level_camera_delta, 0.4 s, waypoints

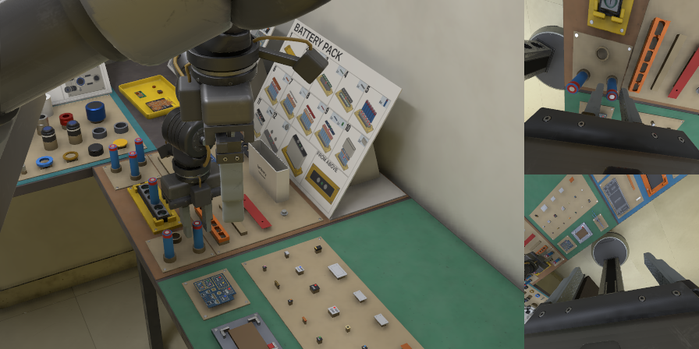R -40 410 616, 0 100 0, 10 0 -99, 110. L -134 812 1047, 0 100 0, 89 0 45, 29. Base. Camera 868, -1 55 83, 100 1 0

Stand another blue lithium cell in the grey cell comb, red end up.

R500500500 L500500501500500500482 B500500500
